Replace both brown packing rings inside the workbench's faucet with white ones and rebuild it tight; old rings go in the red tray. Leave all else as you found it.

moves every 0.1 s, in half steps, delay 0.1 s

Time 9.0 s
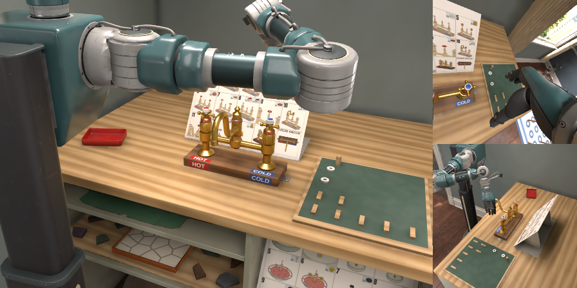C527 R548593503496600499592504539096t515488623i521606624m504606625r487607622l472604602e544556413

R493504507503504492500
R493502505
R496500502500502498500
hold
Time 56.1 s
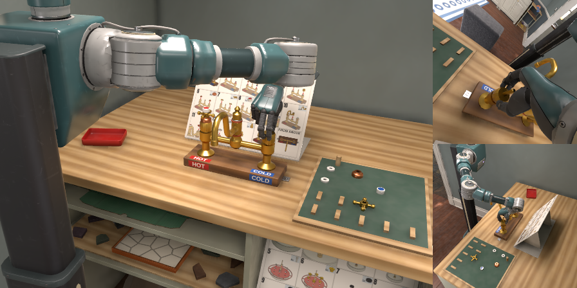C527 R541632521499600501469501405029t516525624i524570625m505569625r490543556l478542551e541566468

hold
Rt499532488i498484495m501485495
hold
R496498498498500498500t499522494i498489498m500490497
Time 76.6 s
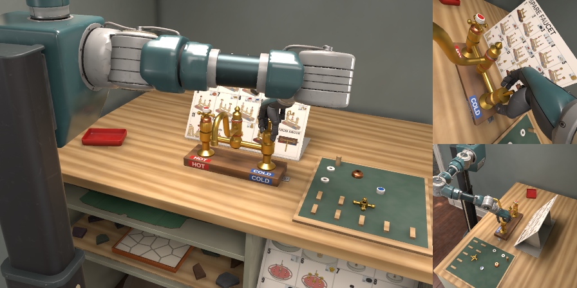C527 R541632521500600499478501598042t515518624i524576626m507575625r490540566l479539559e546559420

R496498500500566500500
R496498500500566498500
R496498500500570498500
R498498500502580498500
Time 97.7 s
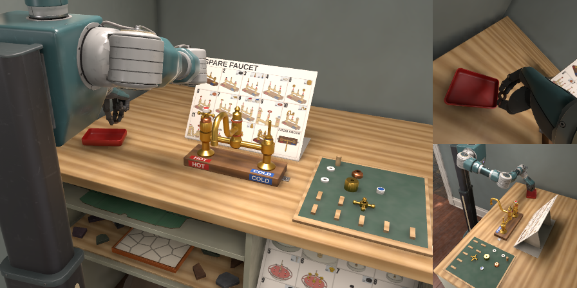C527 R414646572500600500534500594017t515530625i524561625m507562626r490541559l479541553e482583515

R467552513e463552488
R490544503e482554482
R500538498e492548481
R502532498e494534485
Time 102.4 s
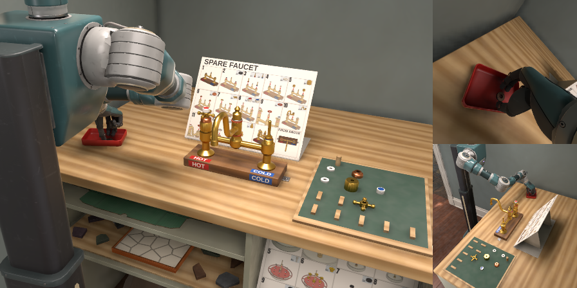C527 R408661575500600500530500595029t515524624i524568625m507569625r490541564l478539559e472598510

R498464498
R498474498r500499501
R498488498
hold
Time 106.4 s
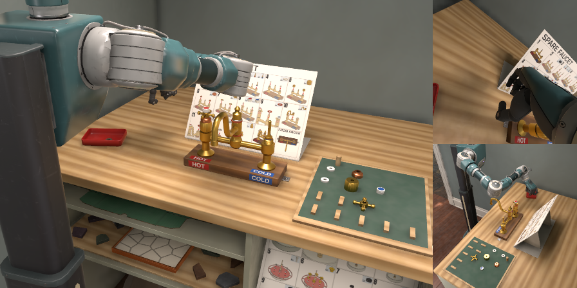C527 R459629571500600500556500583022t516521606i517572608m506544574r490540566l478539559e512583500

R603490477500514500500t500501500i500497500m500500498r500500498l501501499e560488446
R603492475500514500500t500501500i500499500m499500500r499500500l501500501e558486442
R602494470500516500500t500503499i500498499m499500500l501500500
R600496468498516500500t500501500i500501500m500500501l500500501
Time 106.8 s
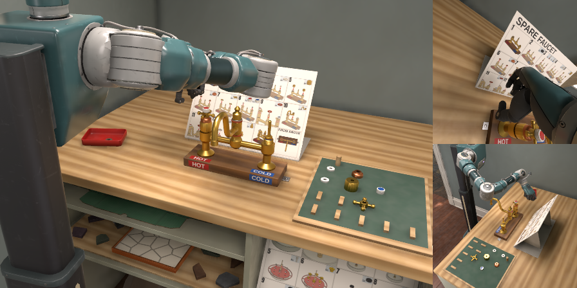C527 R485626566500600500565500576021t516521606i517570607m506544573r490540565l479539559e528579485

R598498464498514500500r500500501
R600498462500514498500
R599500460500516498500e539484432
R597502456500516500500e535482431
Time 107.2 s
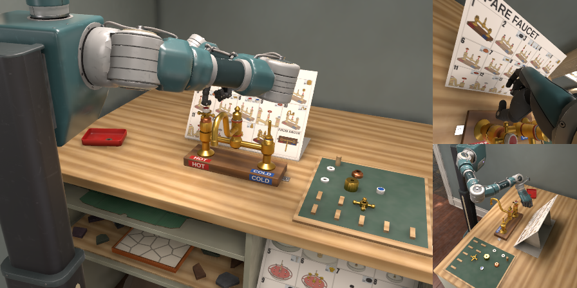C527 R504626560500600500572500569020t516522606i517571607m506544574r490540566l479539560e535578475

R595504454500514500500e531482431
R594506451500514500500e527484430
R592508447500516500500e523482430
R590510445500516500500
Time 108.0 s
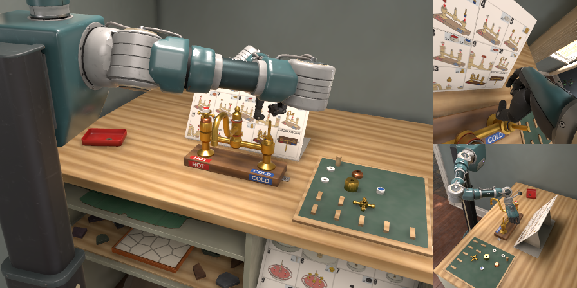C527 R545630539500600500586500552020t516522606i517571607m506544574r490540566l479539560e546571445

R581524436500516500500
R579528434500514500500
R577532434500514498500
R575538435500516498500
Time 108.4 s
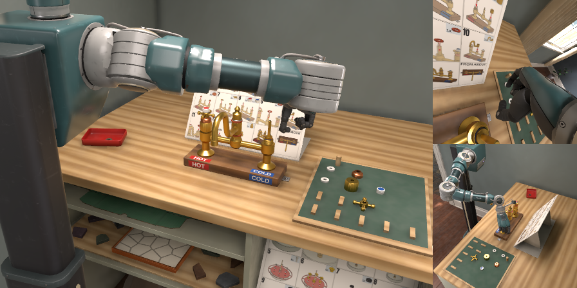C527 R566636523500600500591500541020t516522606i517571607m506544574r490540566l479539560e547566431

R571548437500516500500
R562558442500514500500
R545564456500512498500
R527568473500512498500
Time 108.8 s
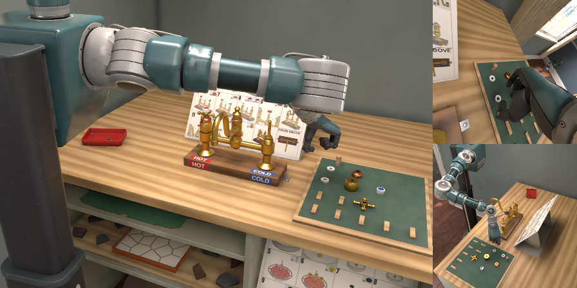C527 R581647511500600500595500531020t516522606i517571607m506544574r490540566l479539560e546566427

R511560487
R500546496
R496530498
R496518498e501506514
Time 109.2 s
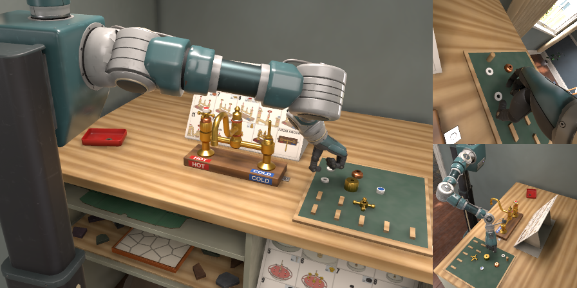C527 R584658509500600500596500527020t516522606i517571607m506544574r490540566l479539560e546570430

R498508498
R498500500500500500500
hold
hold
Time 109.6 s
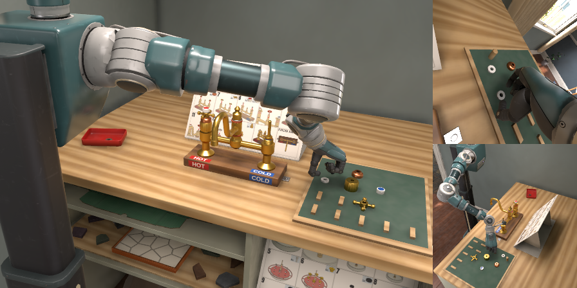C527 R584661509500600500596500527020t516522606i517571607m506544574r490540566l479539560e546570431

hold
hold
R496498500
hold
R496496500
R496496500
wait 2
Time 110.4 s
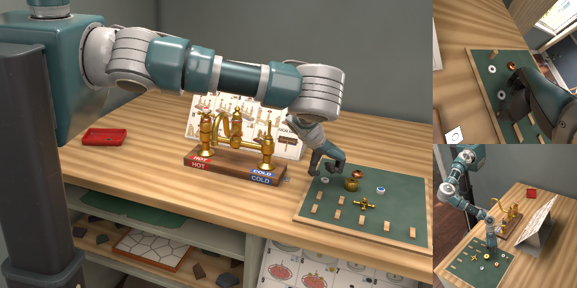C527 R584661509500600500596500527020t516522606i517571607m506544574r490540566l479539560e546570431

R498500498
R502504496
R502506496
R500506498
R498506498
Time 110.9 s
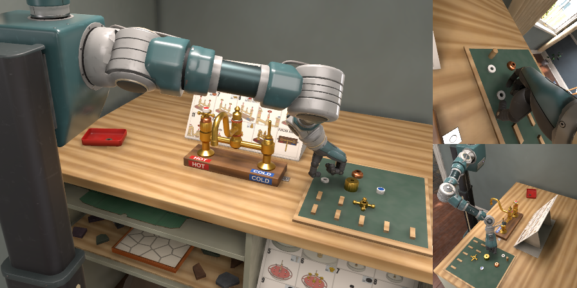C527 R584662509500600500596500527020t516522606i517571607m506544574r490540566l479539560e546571432

R498508498
R498508498
R498508498
R496506498
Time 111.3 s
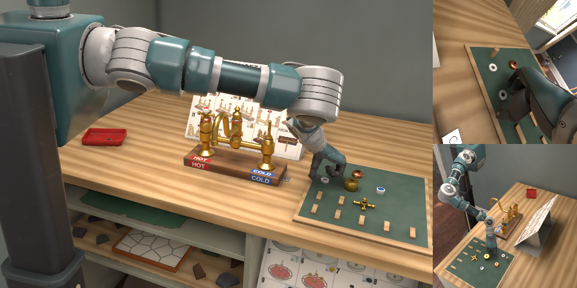C527 R584664509500600500596500527020t516522606i517571607m506544574r490540566l479539560e546571432

R496508498
R496508500
R498506500
R498504500
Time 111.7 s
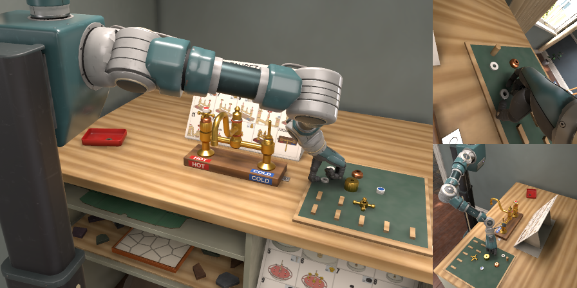C527 R584666509500600500596500527020t516522606i517571607m506544574r490540566l479539560e546572433

R498504498
R496504498
R496504498
R496498498
hold
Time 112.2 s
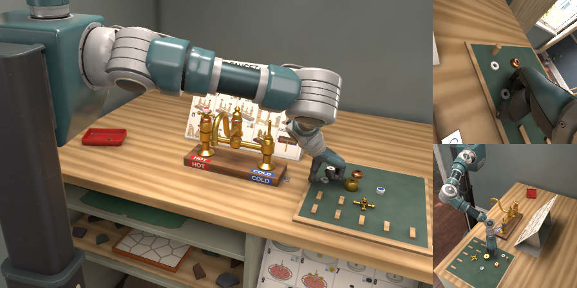C527 R584666509500600500596500527020t516522606i517571607m506544574r490540566l479539560e546573433

Ri499501501
R498498500
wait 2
Rt501505500i501496501
R498498498
R498500496i501495500
Ri500495500
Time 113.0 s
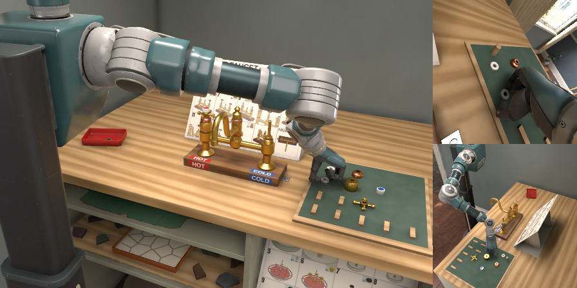C527 R585666509500600500596500527015t517526606i518568608m506544574r490540566l479539560e546572433

Rt500501500i500495500
Rt500502500i500495500
Rt500503500i500495500
Rt500499500i500499500
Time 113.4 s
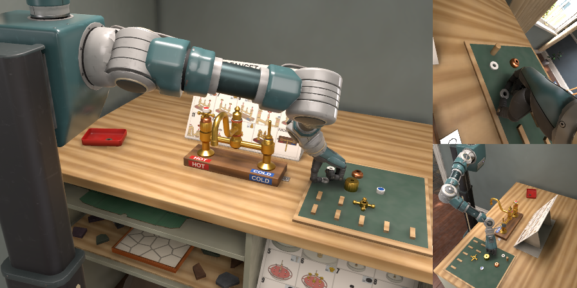C527 R585666508500600500596500527011t517528606i518563608m506544574r490540566l479539560e546572433

Rt500501499i500498499m500500499r500500499l500500499
Rt500503498i500497498m500500497r500500497l501500497
hold
R498500500t501504499i501496499m500500497r500500497l501500497
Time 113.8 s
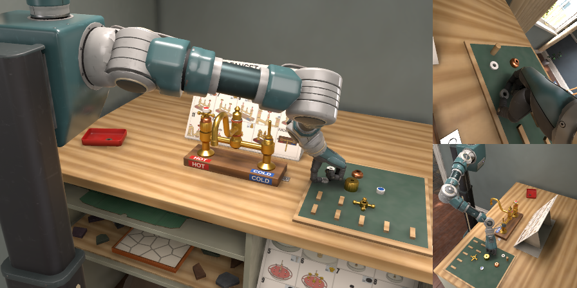C527 R585666508500600500596500527009t517529606i518562607m506544572r490540564l479539558e546572433

Rm500500497r500500497l500500498
Rt500502499m500500497l500500498
Rm500500497r500500497l500500498
hold
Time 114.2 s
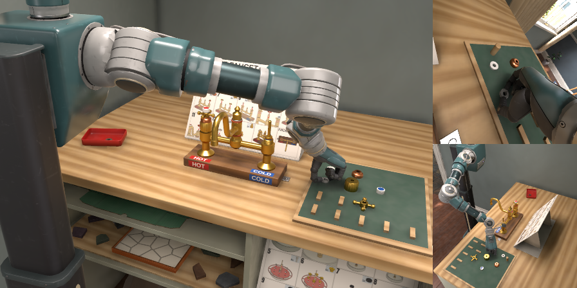C527 R585666508500600500596500527009t518530606i518563608m506544568r490540561l479539555e546573433

Rm500500497r500501498l501501498
hold
hold
R498492500m500501499r500501499l500501499
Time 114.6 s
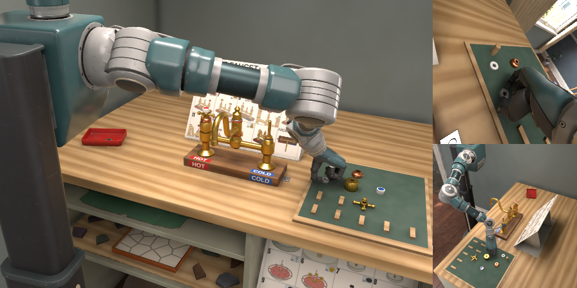C527 R585666508500600500596500527009t518530606i518563608m506544565r490540559l479540553e546573433

R496484500
R496480500
R496478498r500501499
R498478498
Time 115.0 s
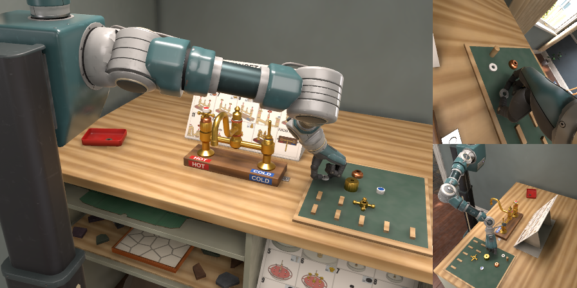C527 R584663509500600500596500527009t518530607i518563608m506545564r490541558l479541552e546571432

R500474498
R498468498
R494456499
R481438504500498500500
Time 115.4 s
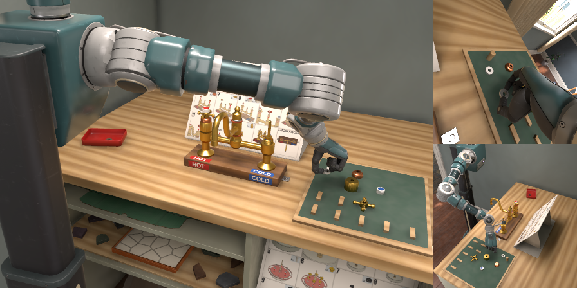C527 R584656508500600500596500527009t518530607i518563608m506545564r490542557l479541552e546568429

R465422508500496500500
R444418512500496500500
R432418517500494500500
R425422520500494500500
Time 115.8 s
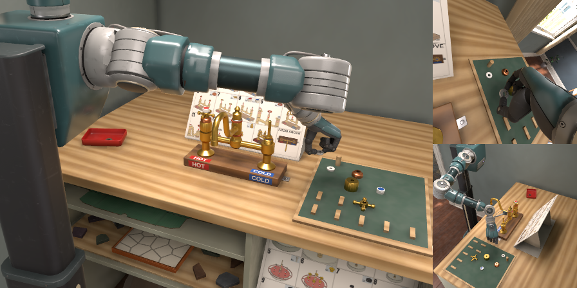C527 R576642510500600500596500529009t518530607i518563608m506545564r490542557l479541552e546564426

R421424520500494500500
R419428522500494502500
R415432521498494502500
R411438523498494500500
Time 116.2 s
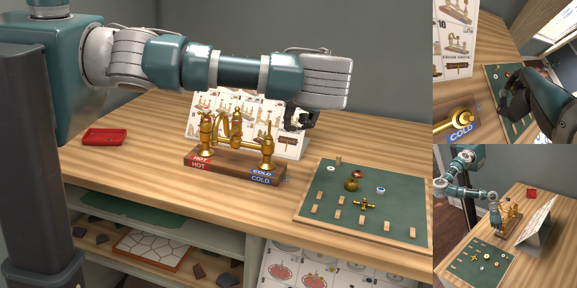C527 R560626515500600500594500533009t518530607i518563608m506545564r490542557l479541552e546562425

R411448523500494500500
R425474520
R446500512500496500500
R471514505
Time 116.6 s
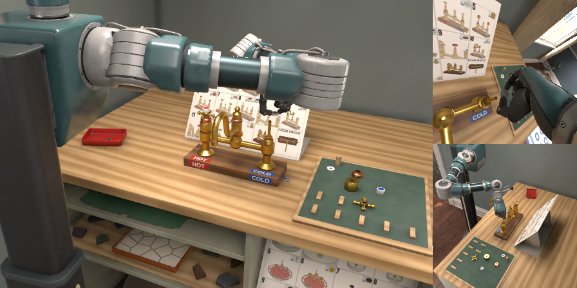C527 R543618520500600500593500537009t518530607i518563608m506545564r490542557l479541552e547564431

R490516501
R496510500500500502500
hold
hold
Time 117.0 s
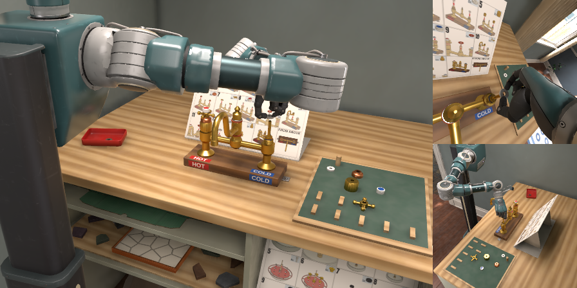C527 R541621520500600500593500538009t518530607i518563608m506545564r490542557l479541552e547566433

hold
R498500498
R500500496
R500502496
R498502498
R498504498
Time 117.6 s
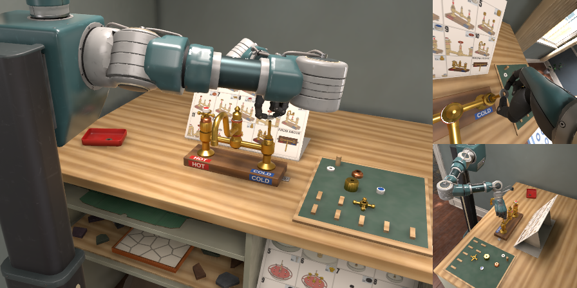C527 R542621520500600500593500538009t518530607i518563608m506545564r490542557l479541552e547565432

hold
R498502498
R496502500
R496506500
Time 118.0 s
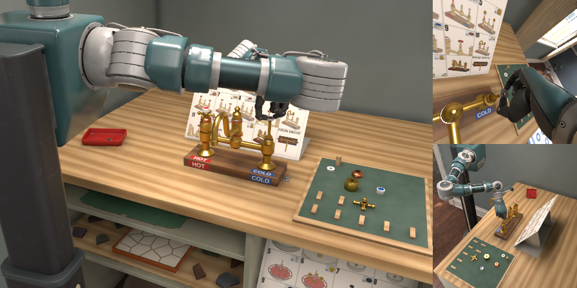C527 R542622520500600500593500538009t518530607i518563608m506545564r490542557l479541552e547566432

R498508500
R498508498
R496510498
R496510498
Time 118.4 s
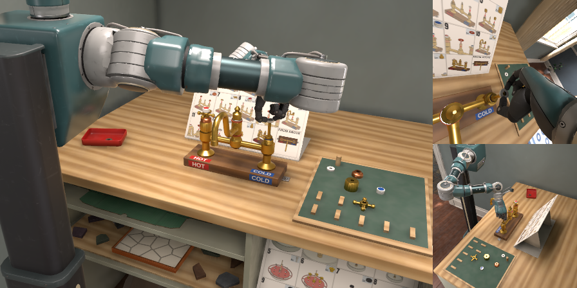C527 R542624520500600500593500538009t518530607i518563608m506545564r490542557l479541552e547566433

R496510500
R498510500
R498510498e500496500
R496508498e500496500
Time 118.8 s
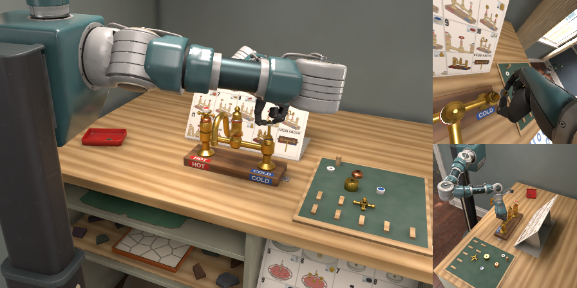C527 R542627520500600500593500538009t518530607i518563608m506545564r490542557l479541552e547566433

R496508498e500498500
R496510500
R498508500
R496510498
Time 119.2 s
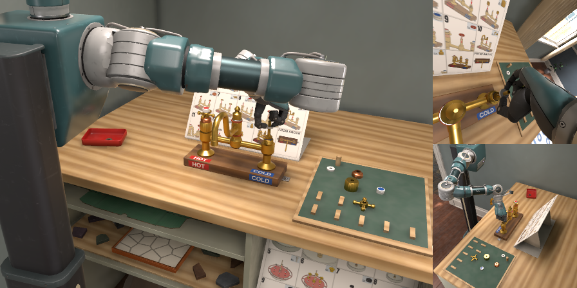C527 R542629520500600500593500538009t518530607i518563608m506545564r490542557l479541552e547567433

R496510498
R496510498
R498510500
R498510500
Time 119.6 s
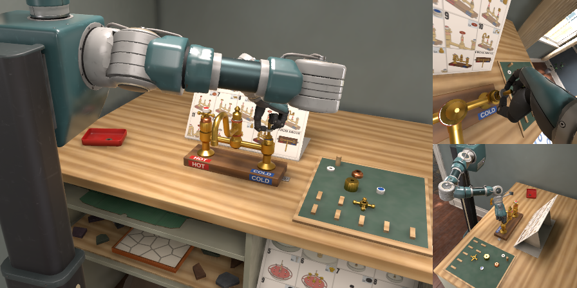C527 R541631520500600500593500538009t518530607i518563608m506545564r490542557l479541552e547567434

R498508498
R498508498
R498510498
R496508500
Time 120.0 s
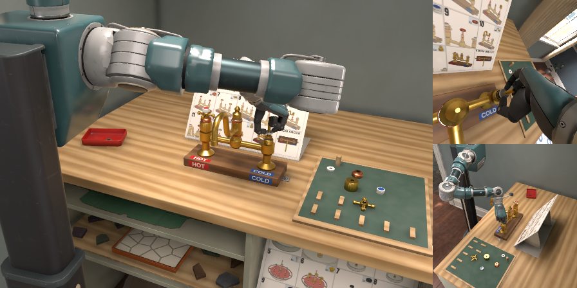C527 R542633520500600500593500538009t518530607i518563608m506545564r490542557l479541552e547568434

R496506500
hold
R498502498
hold
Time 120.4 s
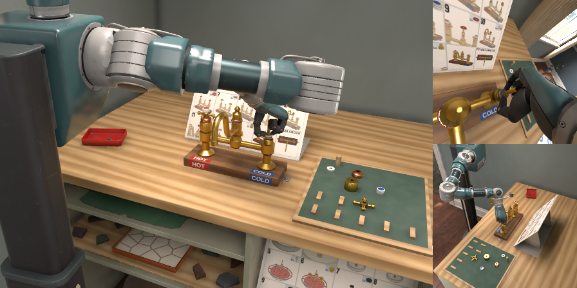C527 R541635520500600500593500538009t518530607i518563608m506545564r490542557l479541552e547568434

hold
hold
Rt500501500i500497499
Rt501500500i500499500
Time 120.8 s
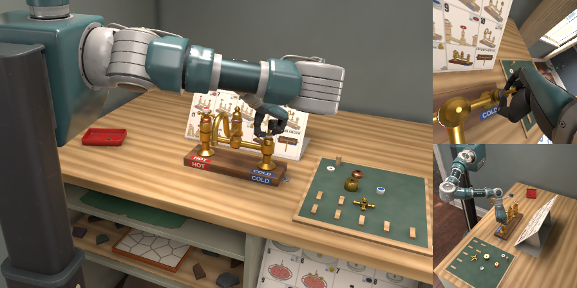C527 R542635520500600500593500538009t518530607i518563608m506545564r490542557l479541552e547568434

Rt500499500i500501500
Rt500498500i500502500
Rt499497500i500503499
Rt500497500i500503500
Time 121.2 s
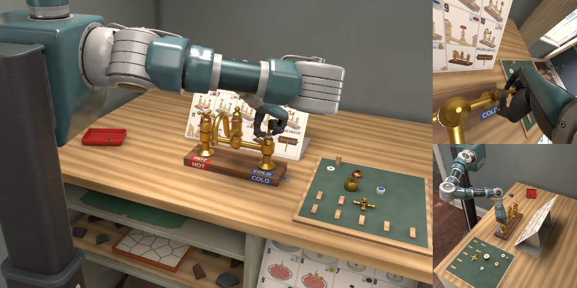C527 R542635520500600500593500538012t518528607i518565608m506545564r490542557l479541552e547568434

Rt500497500i500503500
hold
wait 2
R496492498
R496478498
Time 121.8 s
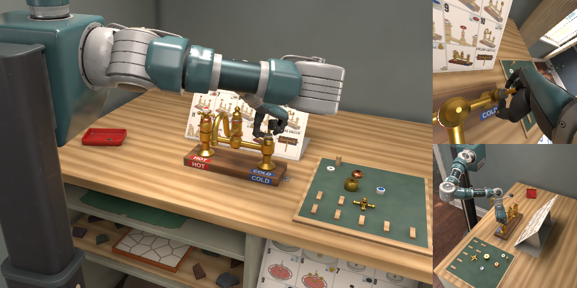C527 R541635520500600500593500538017t518525607i518568608m506545564r490542557l479541552e547568434

R498462500
R498448500
R498440500
R496438500t499500500i499501500m500499504r500500502l500499502
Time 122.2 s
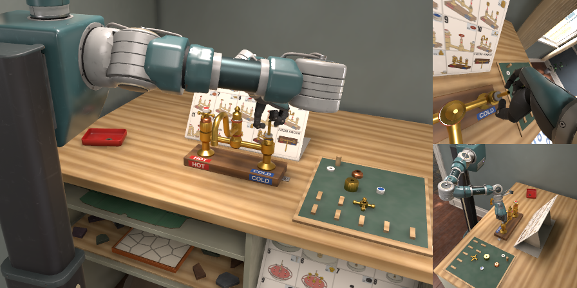C527 R542626520500600500593500538017t518525607i518568608m506545564r490542557l479541552e547567433

R496446498m500500506r500500504l500498503
R498456498m500500506r500499503l501498503
R498470500m500500505r500497504l501498503
R498486500m500499504r500498504l501499503
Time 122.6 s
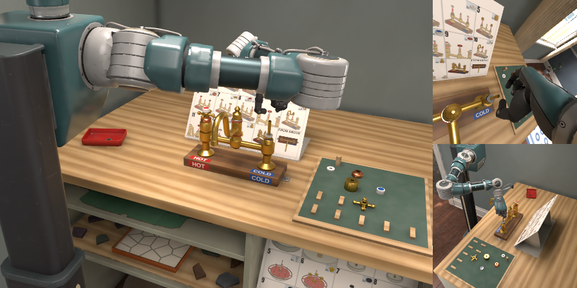C527 R542615520500600500593500538017t517525607i517569608m506544571r491540561l479539556e547564432

Rl500500502
hold
R496498498m500500501r500501501l500500501
Rt500500501i500501502
Rt501495508i500509510m499501512l500500501
Rt500482516i501522517m498515535
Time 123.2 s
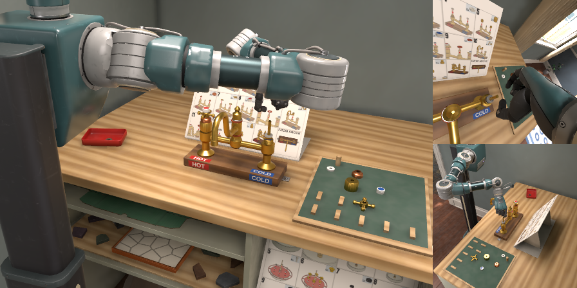C527 R541615520500600500593500538017t517524608i517570610m506543575r491540565l479538559e547564432

Rt500470515i504531513m499537547r499500501
Rt498470507i506523505m501557536l500500501
Rt499482501i506510500m502547516
Rt498492499i503505499m501528502
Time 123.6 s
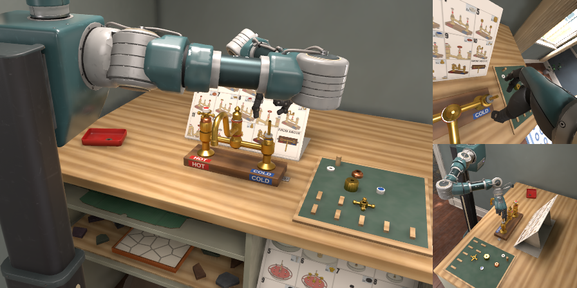C527 R542615520500600500593500538088t516493624i521602625m505589626r490540566l479539559e547564432

Rt499497499
hold
R511500493t500507501i500491501m500494500
R534504485t500513502i500485501m500488500
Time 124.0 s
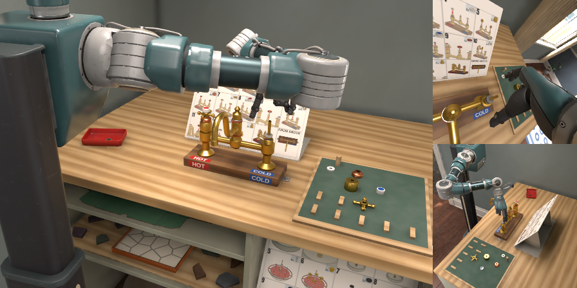C527 R542615520500600500593500538096t515488623i523605624m506606625r490540566l478539560e547564431

R561514476t500515501i500487500m500488500
R582528466i500489500m500488500
R590538463t500505500i500488500m500488500
R592542463i500489500m500488500
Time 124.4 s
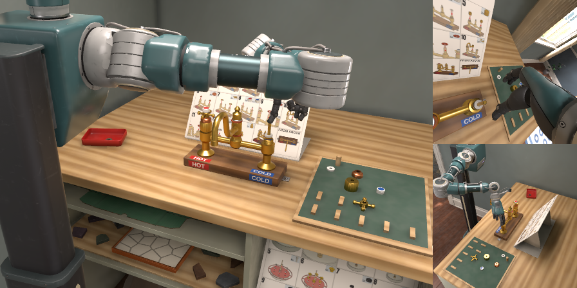C527 R556620514500600500593501538069t515504627i523587625m506590625r490540566l478539560e546560422

R592546463t500501498i500495500m500495500
R590548463t500507500i500498500m500495500
R588550463t500507500m500499500
R588552465t500503500i500496500m500496499r500500499l500501499
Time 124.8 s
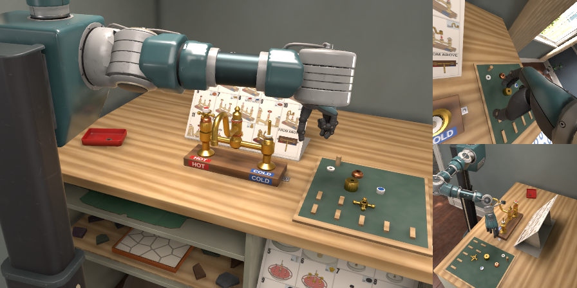C527 R577630507499600500593501538057t515508625i523579625m506581625r490540566l478539560e545558418

R584558465i500499500m500498500r501500500l500501500
R580562468t500504500
R567562473r500500501
R546558481t499500500
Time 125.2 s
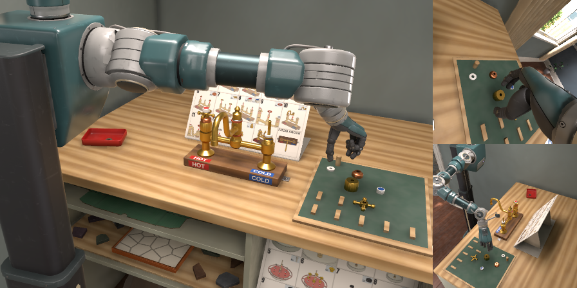C527 R595643500499600500593501538051t515512625i523578625m506578625r491540566l478540560e546560420

R523544488t500504500i500498500m500498500r500500499l501500499
R507530495t500502500i501500500m501500500r500500499l501499500
R498518498i500501500r500501500
R496510500m500501500r500500501
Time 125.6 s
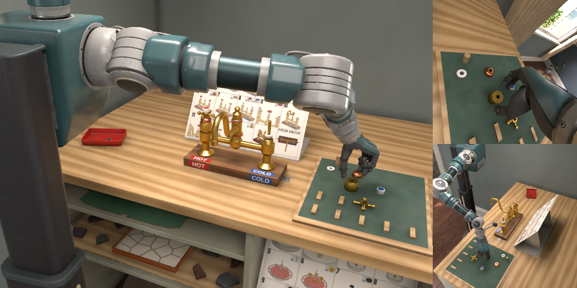C527 R601652498500600500593500538048t515515625i524577625m506578625r490540565l479539559e546563423

R496506500
hold
hold
hold
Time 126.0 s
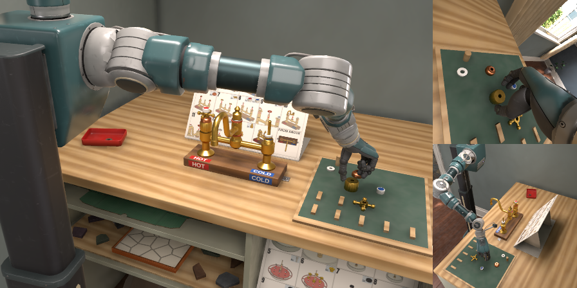C527 R600653498500600500593500538048t515515625i523578625m506578625r490540566l479539560e546564423

R496500500
R498504500
R498508498
R498508498
R496508498
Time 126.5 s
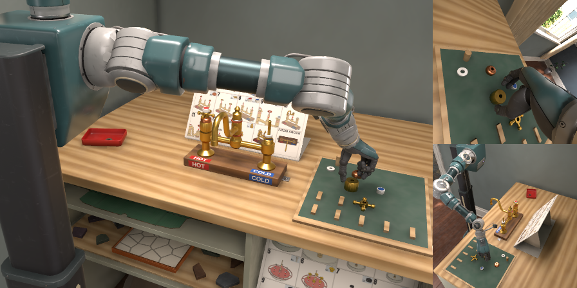C527 R601654498500600500593500538048t515515625i523578625m506578625r490540566l479539560e546564424

R496510498
R496510498
R498510500
R498510500
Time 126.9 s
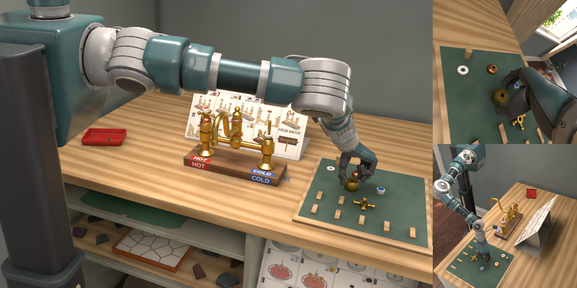C527 R601657498500600500593500538048t515515625i523578625m506578625r490540566l479539560e546565424

R496510498
R496506498
hold
hold
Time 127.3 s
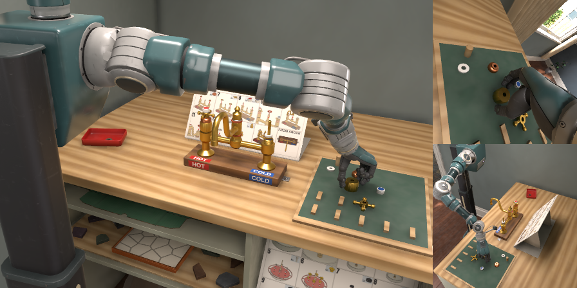C527 R601659498500600500593500538048t515515625i523578625m506578625r490540566l479539560e546567425

hold
Rt500505500i500495500m500495500
hold
Rt500505500i500495500m500495500
Rt500505500i500495500m500495500
Rt500504500i500495500m500495500
